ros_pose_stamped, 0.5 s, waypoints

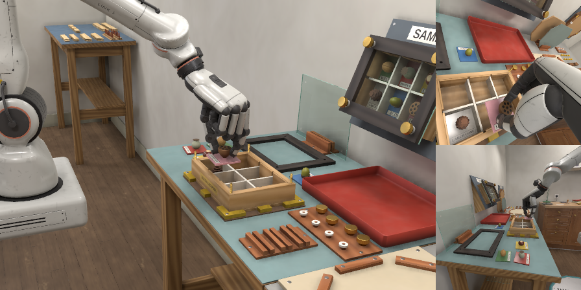R 509 -154 119, -1 1 -100, 69 -72 -1, 12, tips 22 43 176, 22 89 178, 9 64 89, -15 61 80, -31 59 73. Base. Camera 19 -1267 555, 37 87 -33, 92 -39 1
pose: {position: {x: 0.5088, y: -0.1539, z: 0.1193}, orientation: {x: -0.929, y: -0.371, z: 0.003, w: 0.006}}
gripper: {position: 0.0116}
thumb: {thumb_x: 0.0216, thumb_y: 0.0434, thumb_z: 0.1764}
index: {index_x: 0.0220, index_y: 0.0888, index_z: 0.1781}
middle: {middle_x: 0.0091, middle_y: 0.0637, middle_z: 0.0893}
ring: {ring_x: -0.0146, ring_y: 0.0609, ring_z: 0.0798}
little: {little_x: -0.0311, little_y: 0.0594, little_z: 0.0726}
base: {forward: 0.0000, left: 0.0000, turn_left: 0.000}

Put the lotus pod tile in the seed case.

pose: {position: {x: 0.5198, y: -0.2257, z: 0.0987}, orientation: {x: -0.924, y: -0.382, z: 0.000, w: -0.002}}
gripper: {position: 0.0000}
thumb: {thumb_x: 0.0223, thumb_y: 0.0522, thumb_z: 0.1743}
index: {index_x: 0.0231, index_y: 0.0804, index_z: 0.1759}
middle: {middle_x: 0.0090, middle_y: 0.0637, middle_z: 0.0892}
ring: {ring_x: -0.0146, ring_y: 0.0608, ring_z: 0.0796}
little: {little_x: -0.0302, little_y: 0.0590, little_z: 0.0729}
base: {forward: 0.0000, left: -0.0001, turn_left: 0.000}
